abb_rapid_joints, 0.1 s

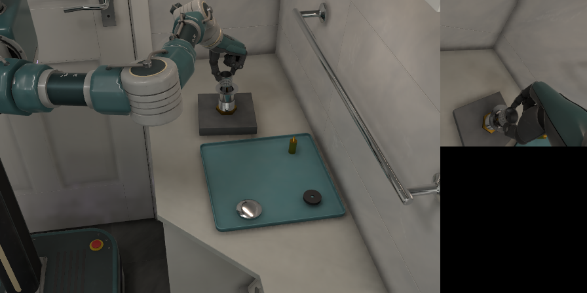R joints 99 25 -98 101 67 -61 56, 567 68 151, 0 -1 -100, 89 46 0, 17, tips 15 24 124, 15 68 125, 6 44 63, -10 43 56, -22 42 51. Torso joints 627. Base. Camera 378 -1001 879, 12 73 -67, 99 -15 1
MoveAbsJ [99.0,25.3,-97.7,100.6,66.8,-61.4,55.9], vmax, fine, tool0;
g_MoveTo 17.4;
Set_thumb [14.9,24.1,124.4];
Set_index [15.3,68.5,125.2];
Set_middle [6.3,44.5,63.2];
Set_ring [-10.0,43.1,56.3];
Set_little [-21.7,41.6,51.3];
Set_torso [627.3];
Set_base [0.0,0.0,0.0];

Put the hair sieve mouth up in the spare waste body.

MoveAbsJ [98.5,24.9,-97.9,99.9,66.5,-61.1,55.7], vmax, fine, tool0;
g_MoveTo 2.4;
Set_thumb [15.3,32.0,123.0];
Set_index [16.0,61.2,123.6];
Set_middle [6.3,44.5,63.1];
Set_ring [-10.1,43.4,56.1];
Set_little [-21.2,41.2,51.7];
Set_base [0.0,-0.2,0.0];
